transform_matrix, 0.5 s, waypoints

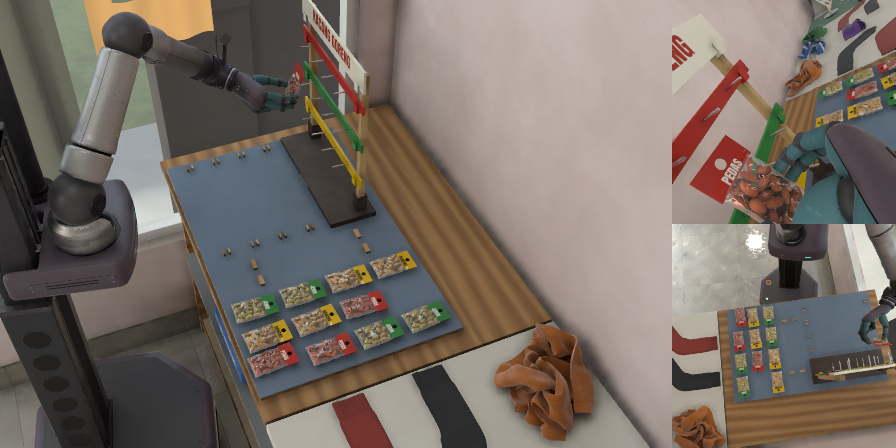R 556 357 297, 94 18 -31, 16 -98 -8, 43, tips 15 15 124, 23 73 125, 6 73 125, -10 41 58, -22 41 53. Base. Camera 360 -1272 1501, 14 69 -72, 98 -18 1
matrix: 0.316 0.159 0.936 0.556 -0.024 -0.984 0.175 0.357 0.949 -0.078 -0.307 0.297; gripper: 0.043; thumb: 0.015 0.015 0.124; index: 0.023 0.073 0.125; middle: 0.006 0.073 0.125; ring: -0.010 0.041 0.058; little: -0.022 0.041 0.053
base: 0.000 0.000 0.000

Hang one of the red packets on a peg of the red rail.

matrix: 0.188 0.209 0.960 0.563 0.039 -0.978 0.206 0.425 0.981 -0.001 -0.192 0.318; gripper: 0.028; thumb: 0.015 0.022 0.124; index: 0.023 0.070 0.125; middle: 0.006 0.070 0.125; little: -0.021 0.041 0.052
